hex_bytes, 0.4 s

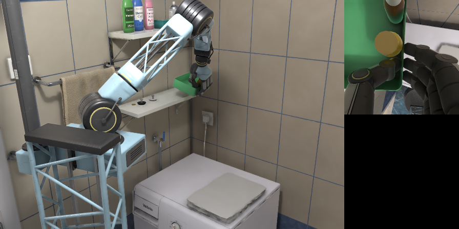R 136 534 1883, -5 90 43, 81 28 -51, 0, tips 0 -11 174, 30 11 178, 0 10 178, -30 10 178. Camera 1083, -1 34 94, 100 3 0

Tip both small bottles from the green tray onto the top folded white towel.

736C9B766892742643FFF800800800800800800800800800800800800
